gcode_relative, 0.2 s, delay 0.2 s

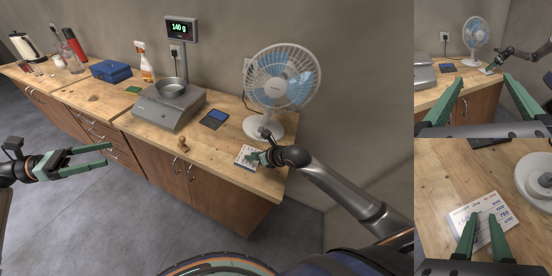R 450 -310 893, 65 11 -75, 18 -98 1, 22. L 459 179 1070, 9 -99 -7, -97 -10 24, 80. Camera 117 -22 1412, 67 -20 -72, -28 -96 0

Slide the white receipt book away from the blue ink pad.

T1 G91 G1 X-5.9 Y-7.9 Z0.0 A0.0 B0.0 C0.0 S22.3
